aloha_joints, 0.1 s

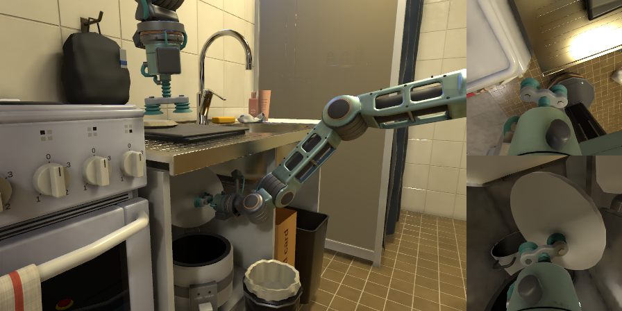R joints 82 7 31 59 -18 57 132, 793 -132 274, 100 3 -5, 3 -100 1, 40. L joints 143 10 28 87 34 -54 135, 594 173 548, 3 -9 -100, -56 -83 6, 40. Torso joints 396. Camera 237 505 562, 56 -81 -18, -82 -57 0
[2.492, 0.167, 0.488, 1.512, 0.588, -0.938, 2.351, 1.00, 1.438, 0.121, 0.550, 1.033, -0.320, 0.998, 2.307, 1.00, 0.396]

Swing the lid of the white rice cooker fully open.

[2.492, 0.167, 0.488, 1.512, 0.588, -0.938, 2.351, 1.00, 1.422, 0.119, 0.558, 0.991, -0.317, 0.989, 2.314, 1.00, 0.396]
